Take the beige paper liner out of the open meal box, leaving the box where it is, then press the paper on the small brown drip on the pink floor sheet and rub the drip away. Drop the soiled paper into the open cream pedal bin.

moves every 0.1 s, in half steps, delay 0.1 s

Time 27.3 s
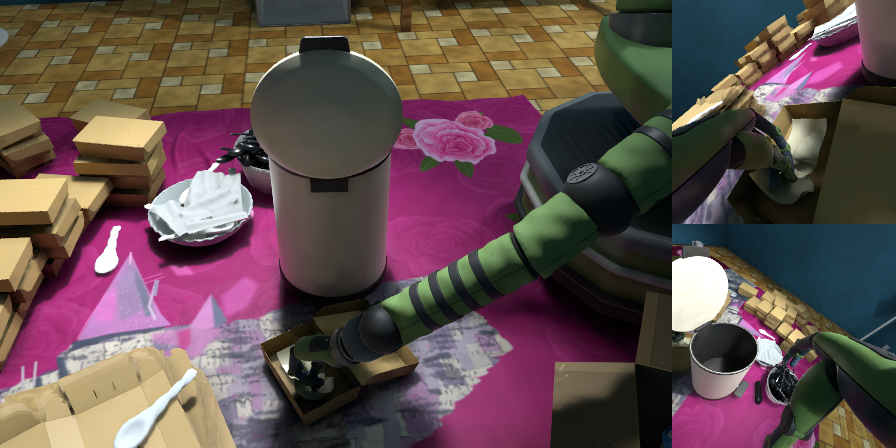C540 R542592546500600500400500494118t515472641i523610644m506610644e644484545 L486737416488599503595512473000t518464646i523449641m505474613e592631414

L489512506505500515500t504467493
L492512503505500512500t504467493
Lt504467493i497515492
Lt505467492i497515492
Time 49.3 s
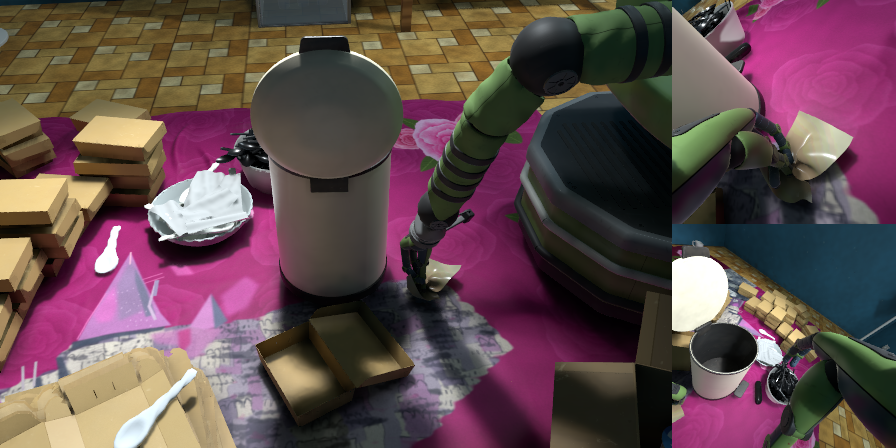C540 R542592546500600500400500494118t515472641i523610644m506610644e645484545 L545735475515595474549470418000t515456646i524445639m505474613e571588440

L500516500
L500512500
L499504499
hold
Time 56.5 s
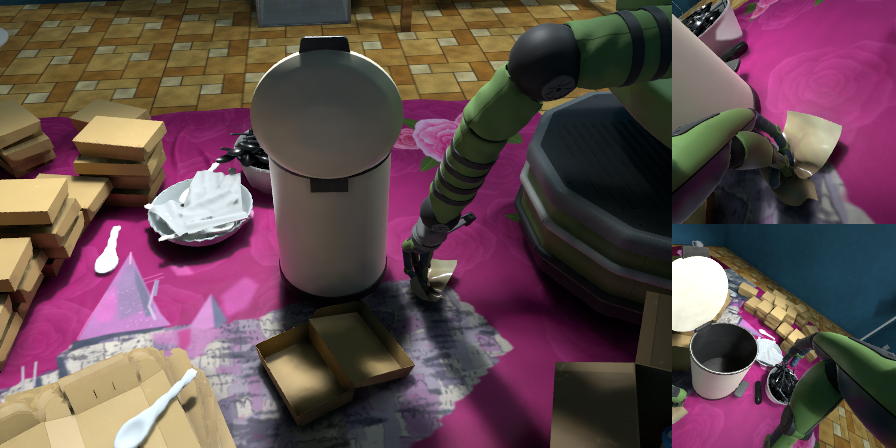C540 R542592546500600500400500494118t515472641i523610644m506610644e644484545 L547737476515596474549471418000t515460646i523448639m505475613e571589441

L500508508
L480508517
L464508522
L452506521i497514492
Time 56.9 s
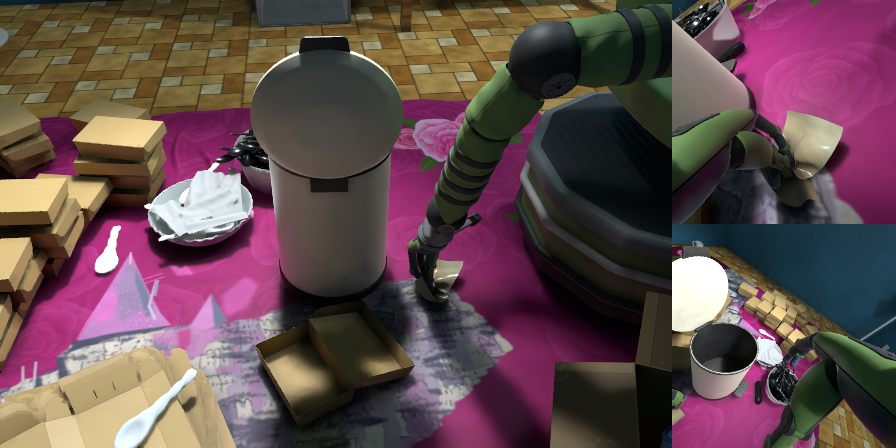C540 R542592545500600500400500494118t515472641i523610644m506610644e644484545 L548738476516595474549470418000t515462646i523450638m505475613e571590442

L454504515
L466504505t505481498i497514492
L488504495t504480498
L515504486t504482498i496514492
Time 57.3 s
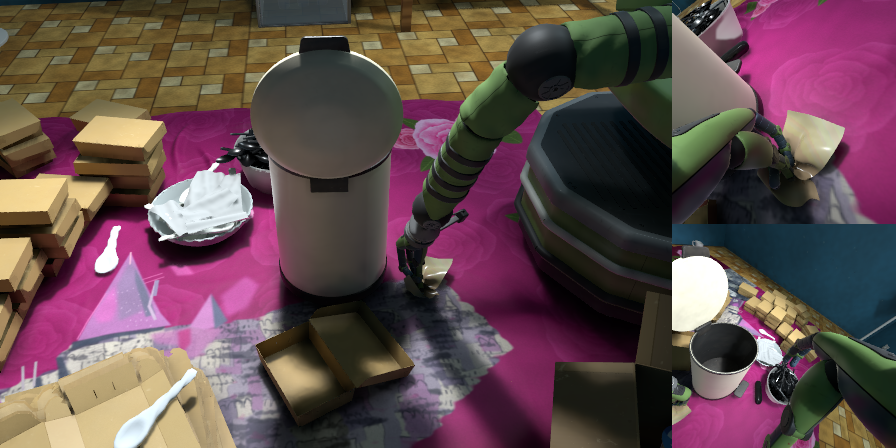C540 R542592546500600500400500494118t515472641i523610644m506610644e644484545 L542738479516595474548470418000t516461646i524450638m505475613e571591443

L530506481t504479497
L543506479t506471493i496514492
L544506483t507469492
L535506491t507468491i497514492
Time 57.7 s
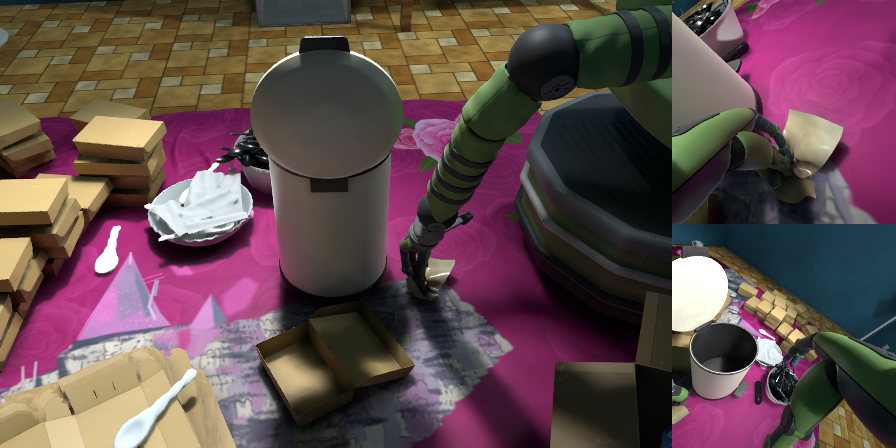C540 R542592546500600500400500494118t515472641i523610644m506610644e644484545 L546737476515596474549470418000t515457646i524447639m505475613e571589441

L518508500t507468491
L493508510i496514493
L473508516
L454508521t507471491
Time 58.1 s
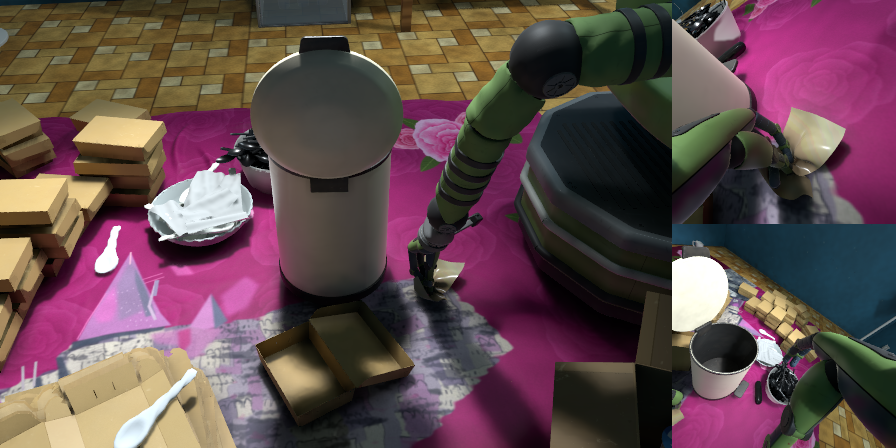C540 R542592545500600500400500494118t515472641i523610644m506610644e644484545 L549737475515595474549470418000t515455646i523445638m505474613e571589441

L442506520t507472492
L452504511t507474492
L469504499
L495502488i497515492
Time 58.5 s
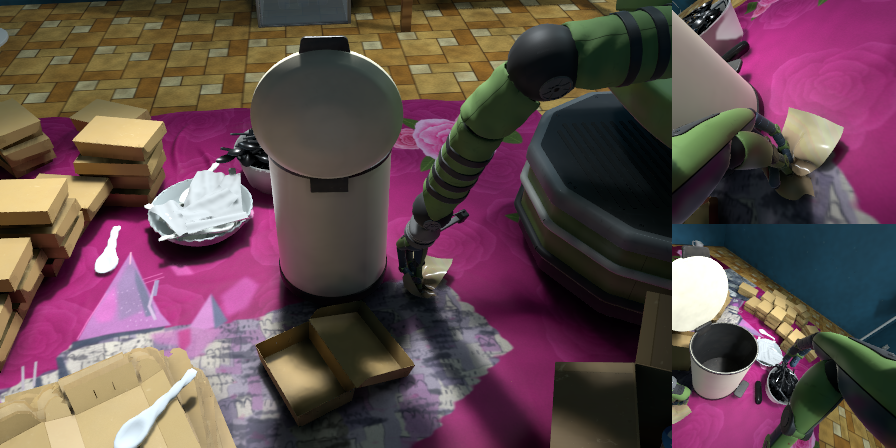C540 R542592546500600500400500494118t515472641i523610644m506610644e644484545 L542737478516595474548470418000t515455646i523445638m505474613e571592443

L524504479t505482496i498515493
L545504473t504488498i498515493
L554504476t504490498
L549506485t503490498
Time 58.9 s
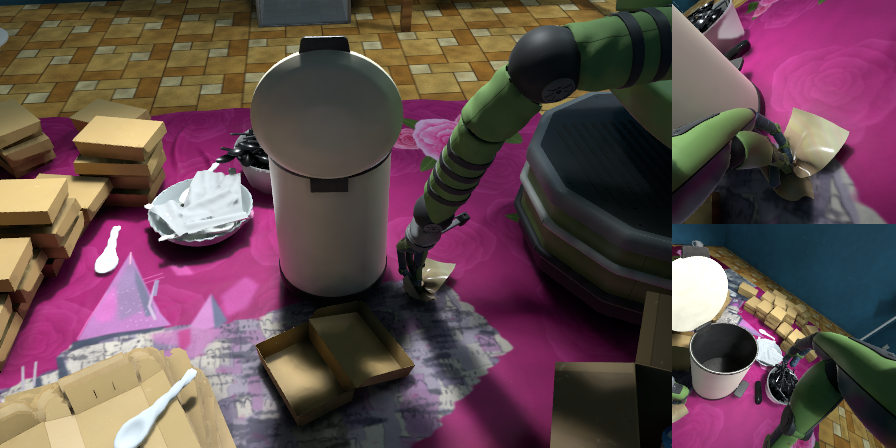C540 R542592546500600500400500494118t515472641i523610644m506610644e644484545 L545737475515595474549470418000t516455646i525445638m505474613e571590439

L534506492
L502506504t503490499
L475506513
L452506521i496514492
